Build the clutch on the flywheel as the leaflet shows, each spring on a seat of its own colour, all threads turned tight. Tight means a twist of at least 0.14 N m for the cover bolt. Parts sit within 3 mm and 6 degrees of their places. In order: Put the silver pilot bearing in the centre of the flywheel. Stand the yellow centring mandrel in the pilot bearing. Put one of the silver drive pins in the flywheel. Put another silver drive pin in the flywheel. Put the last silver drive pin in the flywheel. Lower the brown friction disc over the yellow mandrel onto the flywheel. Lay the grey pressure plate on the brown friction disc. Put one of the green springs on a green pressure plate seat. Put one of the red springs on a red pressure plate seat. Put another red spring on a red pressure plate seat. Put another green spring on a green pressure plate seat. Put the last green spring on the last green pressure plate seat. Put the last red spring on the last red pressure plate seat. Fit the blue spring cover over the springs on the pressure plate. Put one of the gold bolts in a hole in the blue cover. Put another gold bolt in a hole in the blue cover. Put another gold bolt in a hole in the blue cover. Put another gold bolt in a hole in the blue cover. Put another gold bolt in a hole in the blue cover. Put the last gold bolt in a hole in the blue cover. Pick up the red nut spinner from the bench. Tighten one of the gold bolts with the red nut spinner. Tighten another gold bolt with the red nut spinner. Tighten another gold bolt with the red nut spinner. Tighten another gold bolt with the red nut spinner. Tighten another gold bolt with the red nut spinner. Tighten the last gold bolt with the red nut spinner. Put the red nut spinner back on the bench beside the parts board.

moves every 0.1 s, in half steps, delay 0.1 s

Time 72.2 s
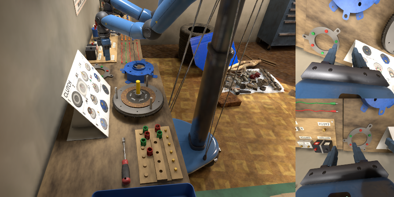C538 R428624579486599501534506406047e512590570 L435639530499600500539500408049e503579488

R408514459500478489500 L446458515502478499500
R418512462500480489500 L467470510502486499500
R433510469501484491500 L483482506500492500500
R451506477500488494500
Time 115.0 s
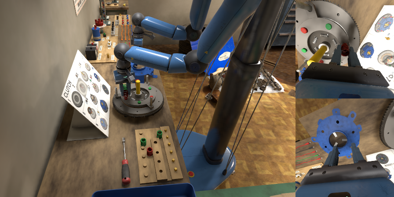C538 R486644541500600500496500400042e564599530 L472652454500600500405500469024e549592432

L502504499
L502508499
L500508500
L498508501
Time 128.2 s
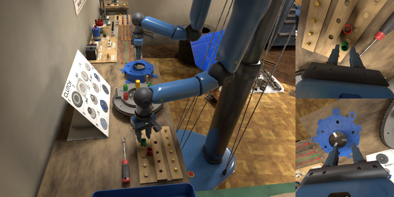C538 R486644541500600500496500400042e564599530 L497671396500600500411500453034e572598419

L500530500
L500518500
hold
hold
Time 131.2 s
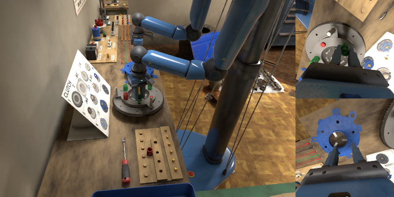C538 R486644541500600500496500400042e564599530 L490652446500600500411500453024e568598426

hold
hold
hold
hold
hold
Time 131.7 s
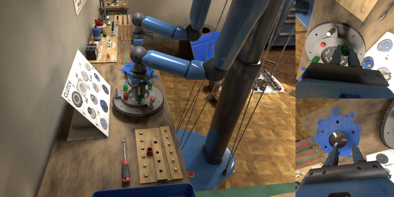C538 R486644541500600500496500400042e564599530 L490652446499600500411500453024e568598426

L501502497
L501506497
L500508500
L500508500
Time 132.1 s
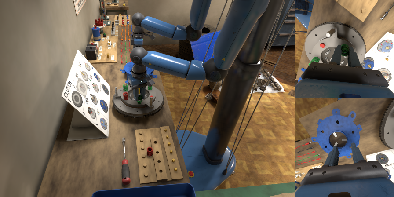C538 R486644541500600500496500400042e564599530 L490653446500600500411500453024e568598426

L500508500
L500508500
L500508500
L500508500
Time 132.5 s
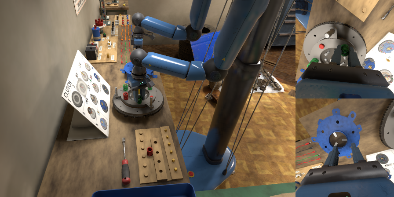C538 R486644541500600500496500400042e564599530 L490655446500600500411500453024e568598426

L500506500
hold
hold
L500500500500500500510
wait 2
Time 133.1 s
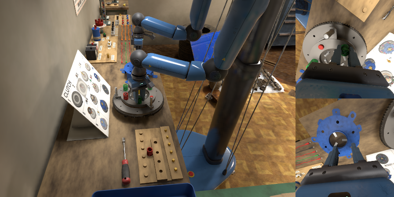C538 R486644541500600500496500400042e564599530 L490656446500600500411500453024e568598426

hold
hold
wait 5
L501468497
L503444490
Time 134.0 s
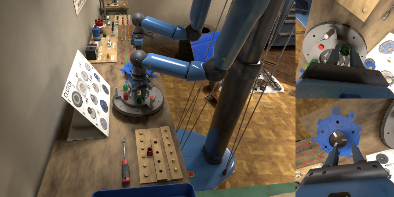C538 R486644541500600500496500400042e564599530 L490656446500600500411500453034e568598426

L509458465
L513488438
L518514415
L521530401
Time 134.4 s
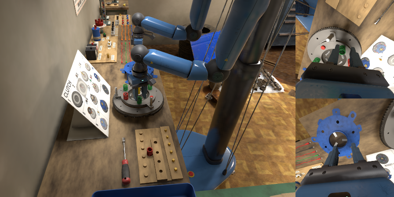C538 R486644541500600500496500400042e564599530 L492648439499600501411500453034e570598424

L524538396
L523538394
L523538394
L521538394
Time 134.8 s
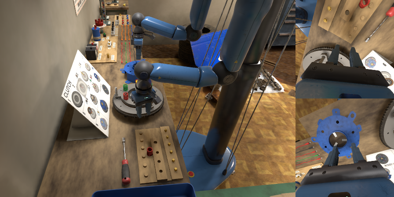C538 R486644541500600500496500400042e564599530 L497655416500600501411500453034e577599422

L521540394
L522538396
L519534412
L514528433
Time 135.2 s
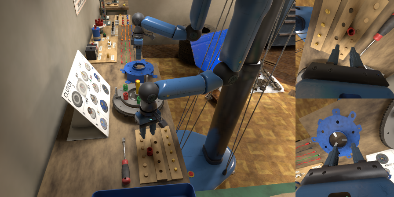C538 R486644541500600500496500400042e564599530 L502664393500600501411500453034e577599420

L507520461
L503516486
hold
hold
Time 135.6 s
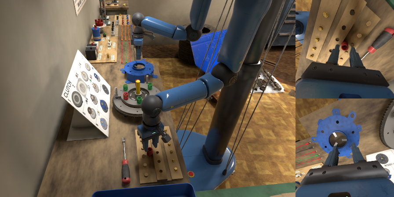C538 R486644541500600500496500400042e564599530 L504669384500600501411500454034e575599419

L498500501
hold
hold
hold
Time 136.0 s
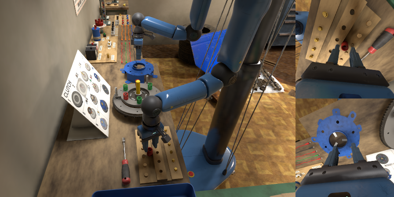C538 R486644541500600500496500400042e564599530 L504669384500600500411500453034e575599419

L500514500
L500528500
L500532500
L500530500
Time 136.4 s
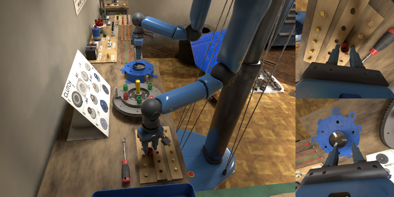C538 R486644541500600500496500400042e564599530 L504674384500600500411500453034e574599418

L500518500
hold
hold
L503500501499500498480
hold
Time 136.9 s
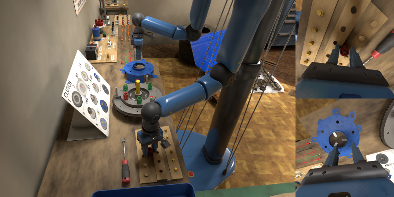C538 R486644541500600500496500400042e564599530 L504677384500600500411500453034e573598418

hold
hold
hold
hold
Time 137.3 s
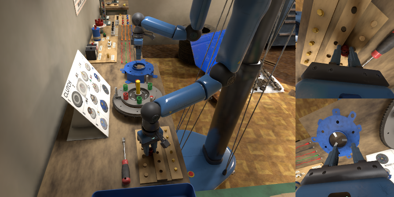C538 R486644541500600500496500400042e564599530 L504677384500600500411500453025e573598418

hold
hold
L500482500
L500462500
L500454500
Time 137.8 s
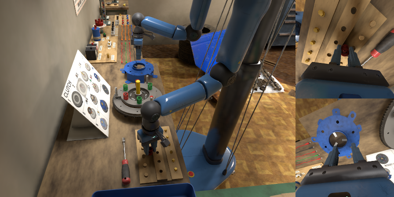C538 R486644541500600500496500400042e564599530 L504674384500600500411500453024e573598418

L500452506
L501454532
L502454563500500500500
L503448590
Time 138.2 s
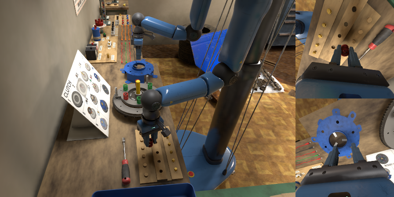C538 R486644541500600500496500400042e564599530 L504664389500600500412500453024e576599420

L504440605
L504438609
L504438611
L504436611
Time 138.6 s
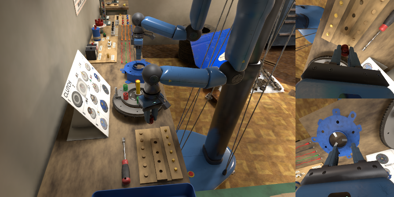C538 R486644541500600500496500400042e564599530 L504651411500600499412500453024e583599422

L504440611
L504456616
L503474620
L503500618
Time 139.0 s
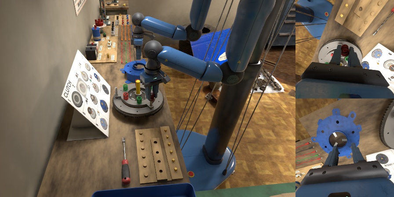C538 R486644541500600500496500400042e564599530 L505640436500600499411500453024e582599422

L502526610
L503550578
L502560542
L500548517
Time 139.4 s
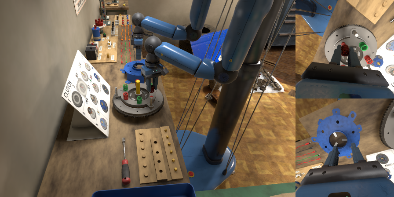C538 R486644541500600500496500400042e564599530 L506647456500600499411500454024e578599424

L499526503
L500510500
hold
L500500500
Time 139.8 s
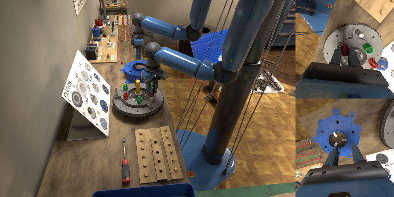C538 R486644541500600500496500400042e564599530 L506652458500600500412500453024e578599424

hold
hold
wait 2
L500502500
L500506500
